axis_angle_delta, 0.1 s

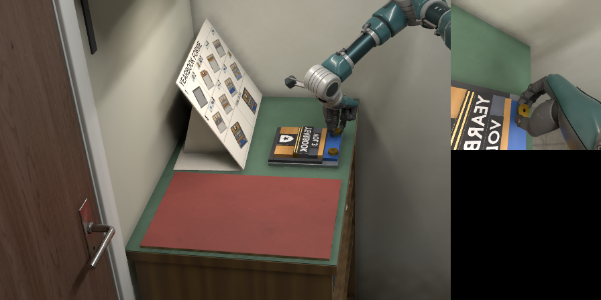R 367 -436 37, 0 1 -100, -50 -87 -1, 16, tips 17 29 124, 25 59 125, 7 62 126, -10 43 56, -22 42 51. Base. Camera 475 1349 1096, 9 -85 -52, -99 -6 -9

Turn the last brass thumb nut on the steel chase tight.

position: -0.1 0.3 0.0; rotation: 0.63 0.76 0.19 0.5; gripper: 0.2; thumb: -0.2 1.4 -0.4; index: -0.2 -0.9 -0.3; middle: -0.1 -1.3 -0.6; ring: 0.0 0.0 0.0; little: 0.0 0.0 0.0
base: 0.0 0.0 0.0
